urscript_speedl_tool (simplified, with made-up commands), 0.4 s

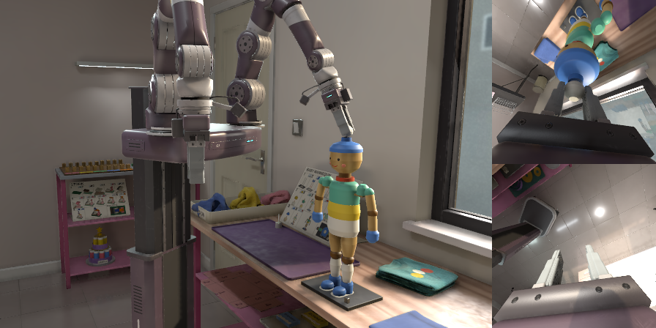R -100 159 884, 1 100 0, 19 0 -98, 45. L 302 94 1317, 36 91 -18, 45 0 89, 35. Base. Camera 606, 0 15 99, 100 -1 0

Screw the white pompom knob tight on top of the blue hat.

right: speedl(in_tool([0.001, 0.000, 0.000, 0.00, 0.00, 0.00]), a=5)
right: rq_move(133)
left: speedl(in_tool([0.000, 0.001, 0.001, 0.30, 0.00, 0.67]), a=5)
left: rq_move(186)
set_base([0.000, 0.000, 0.000])
